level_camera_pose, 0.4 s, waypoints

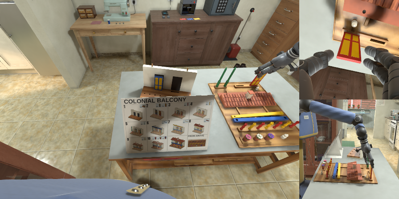R 769 559 715, -2 94 33, -97 6 -22, 66, tips 0 -45 177, 15 43 178, -15 44 179. Base. Camera 1483, 0 76 65, 100 1 0
R692640429498594533403506478066t500500500i500500500m500500500 B500500500

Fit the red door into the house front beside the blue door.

R692642429498594533403506478067
